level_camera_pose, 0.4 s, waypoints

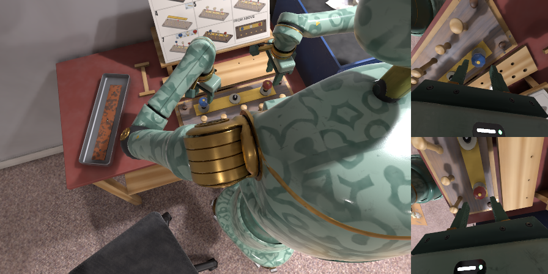R 211 743 534, 0 100 0, -27 -1 96, 48. L -28 765 472, -1 100 -1, -80 0 60, 48. Base. Camera 865, -2 92 38, 100 3 0
R553686383500600500473499596048 L493691368499600499420500560048 B500500500

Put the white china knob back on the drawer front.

R569682386500600500473500596048 L493690373500600499400500503048
